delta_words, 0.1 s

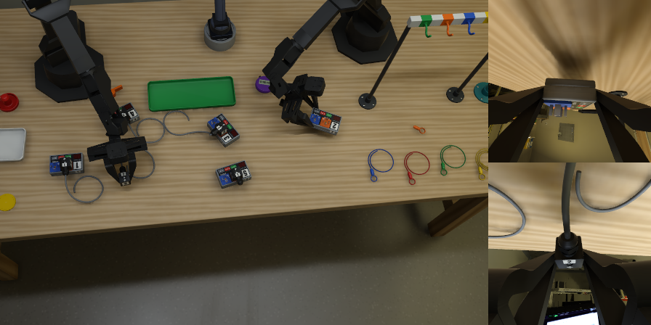R -230 1345 530, 15 78 -61, 96 3 27, 27. L 295 1355 741, 68 69 -25, 32 2 95, 54. Camera 1412, 6 92 40, 100 -7 0

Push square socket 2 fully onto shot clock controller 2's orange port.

R right 9 up 41 near 3 ccw 1 close 4 L left 8 up 7 near 18 tipnear 1 cw 12 tipleft 1 close 5
